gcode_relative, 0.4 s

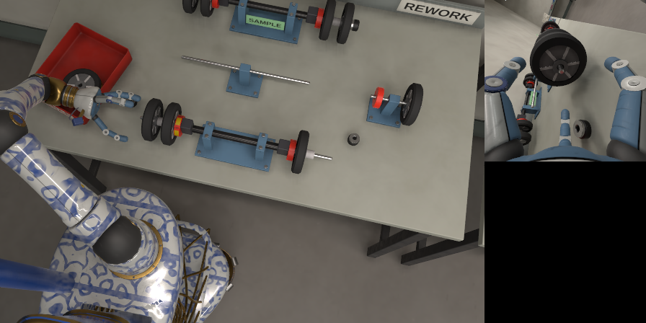R 418 95 81, -3 -98 -21, 2 21 -98, 130, tips 0 -73 147, 64 36 147, -63 36 146. Base. Camera -40 -314 1293, 30 6 -95, 19 -98 0

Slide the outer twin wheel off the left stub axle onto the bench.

G91 G1 X-5.1 Y-23.1 Z3.2 A-8.0 B0.4 C0.1 S130.7
